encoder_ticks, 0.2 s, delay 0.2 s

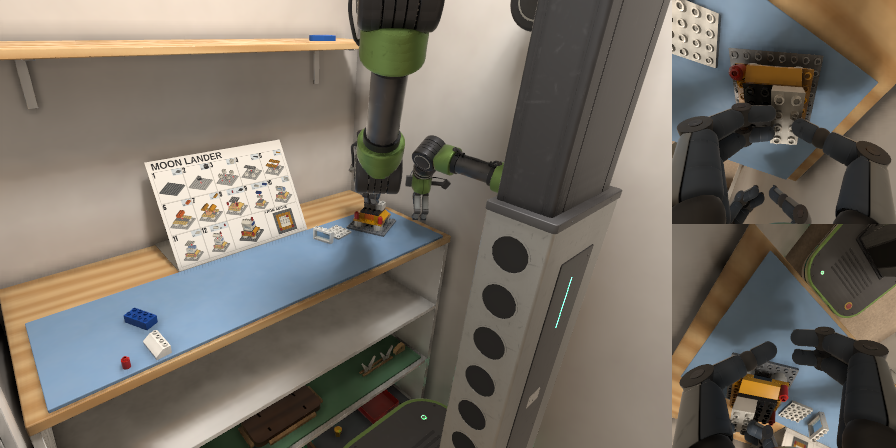R joints -8 -24 118 -31 -69 -126, 358 -236 74, 0 0 -100, -75 66 0, 14, tips 0 -16 129, 12 15 130, -12 15 130. L joints -42 22 70 18 -56 151, 500 -190 84, 1 0 -100, 41 -91 0, 15, tips 0 16 127, 12 -16 130, -12 -16 129. Torso joints 724. Base. Camera -396 727 626, 69 -58 -44, -63 -77 3
1955,1775,3396,1690,1261,616,14,0,-16,129,12,15,130,-12,15,130,1572,2299,2845,2250,1416,3764,15,0,16,127,12,-16,130,-12,-16,129,724,0,0,2048

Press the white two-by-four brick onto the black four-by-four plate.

1954,1775,3397,1690,1261,617,13,0,-16,129,12,15,129,-12,16,130,1578,2287,2899,2245,1373,3773,19,0,18,127,12,-18,130,-12,-18,129,725,0,0,2048
